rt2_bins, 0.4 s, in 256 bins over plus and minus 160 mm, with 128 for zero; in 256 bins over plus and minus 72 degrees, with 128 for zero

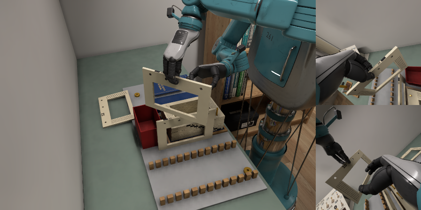R 454 81 268, 56 83 -4, 83 -56 0, 45, tips 15 17 124, 24 77 125, 7 77 125. L 561 124 349, 0 0 -100, -73 -68 0, 3, tips 15 -39 125, 23 -57 125, 6 -56 126. Base. Camera 756 698 748, -18 -75 -64, -96 28 -5

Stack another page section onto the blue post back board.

0 143 153 127 130 126 126 134 128 128 128 128 128 128 128 128 128 135 108 127 128 128 145 255 128 128 128 128 128 128 128 128 128 128 128 128
